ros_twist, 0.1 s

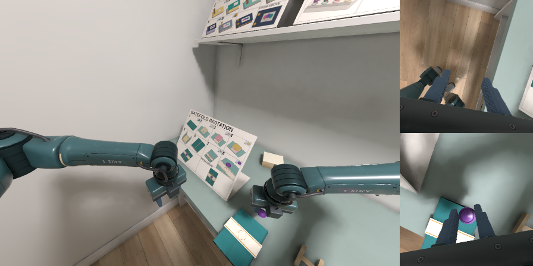R 383 -213 81, 23 -4 -97, -20 -98 0, 29. L 407 109 115, 14 10 -98, 63 -77 1, 56. Base. Camera 120 0 536, 87 0 -50, 0 -100 0

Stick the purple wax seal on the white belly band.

right_twist: {linear: {x: -0.109, y: 0.199, z: -0.005}, angular: {x: 0.00, y: 0.00, z: 0.00}}
right_gripper: {position: 0.024}
left_twist: {linear: {x: 0.000, y: 0.000, z: 0.000}, angular: {x: 0.00, y: 0.00, z: 0.00}}
left_gripper: {position: 0.056}
cmd_vel: {linear: {x: 0.000, y: 0.000}, angular: {z: 0.00}}
